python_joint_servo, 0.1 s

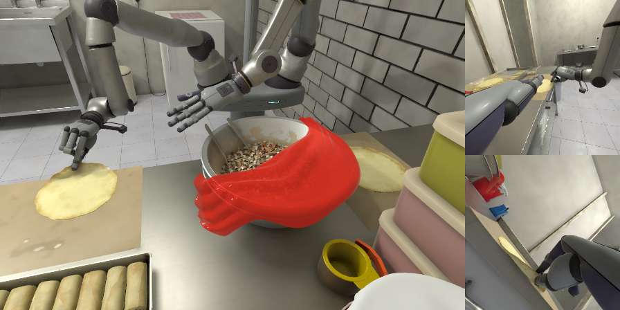R joints 52 44 118 -43 -79 -25, 499 -603 27, 73 -30 -61, 66 11 74, 0, tips 16 44 138, 23 55 138, 5 37 97, -11 28 71. L joints -38 52 112 -58 -25 53, 414 -250 102, -28 -43 -86, -61 77 -19, 34, tips 61 -114 82, 33 -159 106, 5 -170 111, -22 -162 105. Camera 1119 -273 486, -79 14 -60, 16 99 2
right.servo_j([0.908, 0.776, 2.066, -0.749, -1.373, -0.430])
right.gripper.move(0.000)
right.move_thumb(0.016, 0.044, 0.138)
right.move_index(0.023, 0.055, 0.138)
right.move_middle(0.005, 0.037, 0.097)
right.move_ring(-0.011, 0.028, 0.071)
left.servo_j([-0.667, 0.909, 1.959, -1.010, -0.431, 0.921])
left.gripper.move(0.034)
left.move_thumb(0.061, -0.114, 0.082)
left.move_index(0.033, -0.159, 0.106)
left.move_middle(0.005, -0.170, 0.111)
left.move_ring(-0.022, -0.162, 0.105)

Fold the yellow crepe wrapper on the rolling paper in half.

right.servo_j([0.857, 0.687, 2.076, -0.698, -1.164, -0.456])
right.move_thumb(0.020, 0.081, 0.120)
right.move_index(0.020, 0.021, 0.118)
right.move_middle(0.005, 0.035, 0.092)
left.servo_j([-0.667, 0.909, 1.959, -1.009, -0.431, 0.920])
left.move_thumb(0.062, -0.114, 0.082)
left.move_index(0.034, -0.158, 0.106)
